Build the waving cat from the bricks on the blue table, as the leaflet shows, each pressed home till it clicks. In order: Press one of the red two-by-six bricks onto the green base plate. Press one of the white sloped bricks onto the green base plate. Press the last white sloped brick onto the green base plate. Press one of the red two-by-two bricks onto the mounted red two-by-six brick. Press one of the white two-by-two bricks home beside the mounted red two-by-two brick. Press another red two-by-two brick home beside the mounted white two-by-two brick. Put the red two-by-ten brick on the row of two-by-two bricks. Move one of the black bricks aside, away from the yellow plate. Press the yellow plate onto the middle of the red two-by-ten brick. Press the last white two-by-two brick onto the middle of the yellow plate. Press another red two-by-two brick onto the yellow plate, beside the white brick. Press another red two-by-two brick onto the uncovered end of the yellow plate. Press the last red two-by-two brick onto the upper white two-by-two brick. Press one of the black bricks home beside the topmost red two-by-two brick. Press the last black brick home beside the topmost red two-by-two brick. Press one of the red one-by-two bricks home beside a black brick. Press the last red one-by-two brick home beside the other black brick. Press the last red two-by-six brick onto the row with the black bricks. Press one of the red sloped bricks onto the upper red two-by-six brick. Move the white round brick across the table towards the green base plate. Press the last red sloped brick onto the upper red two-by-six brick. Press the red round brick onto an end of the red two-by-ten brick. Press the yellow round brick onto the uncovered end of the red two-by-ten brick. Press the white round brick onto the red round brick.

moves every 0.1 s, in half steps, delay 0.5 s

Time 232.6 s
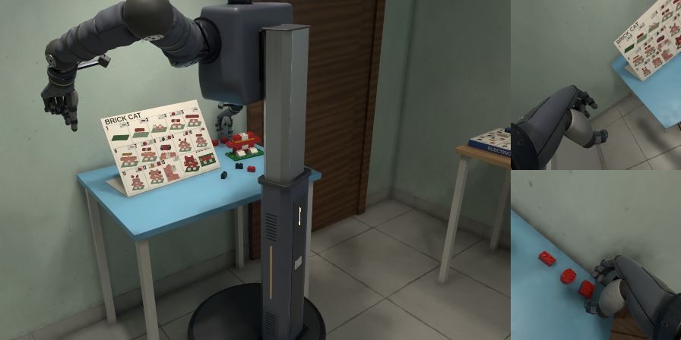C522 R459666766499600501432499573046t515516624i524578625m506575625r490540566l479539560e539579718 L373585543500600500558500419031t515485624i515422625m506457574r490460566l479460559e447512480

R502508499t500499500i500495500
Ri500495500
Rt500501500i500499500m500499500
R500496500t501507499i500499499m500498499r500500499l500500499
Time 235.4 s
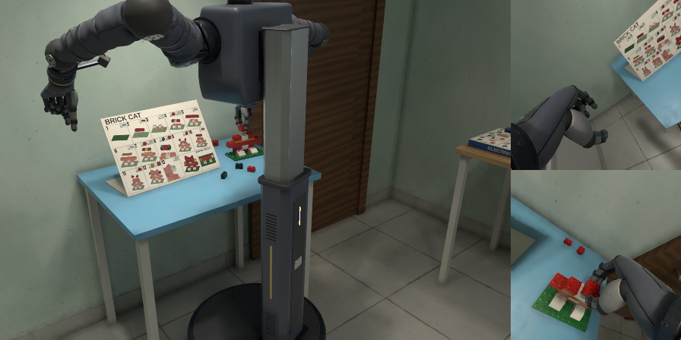C522 R482647731500600500447500585026t515524624i523565626m506565625r490542557l478542552e559549720 L373585543500600500558500419031t515485624i515422625m506457574r490460566l479460559e447512480

R500506500e496504501
R500504500
hold
hold
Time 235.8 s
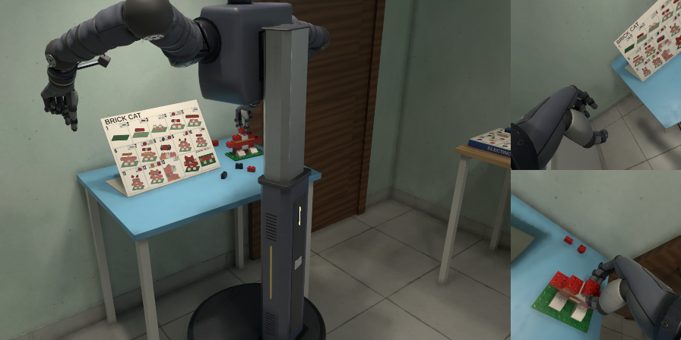C522 R482649731500600500447500585025t515525624i525565625m506565625r490543556l478542551e559552719 L373585543500600500558500419031t515485624i515422625m506457574r490460566l479460559e447512480

R500510500
R500516500
R500520500
R500522500
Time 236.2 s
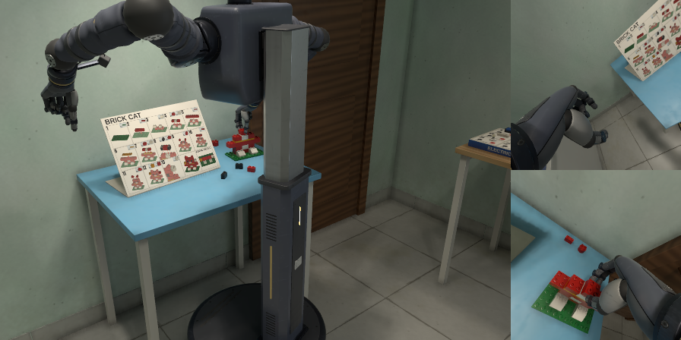C522 R482650731500600500447500585025t515524624i524565625m506565625r490543556l478542551e559553719 L373585543500600500558500419031t515485624i515422625m506457574r490460566l479460559e447512480

R502522499
R502520499
R502514499
R502508499
R502506499
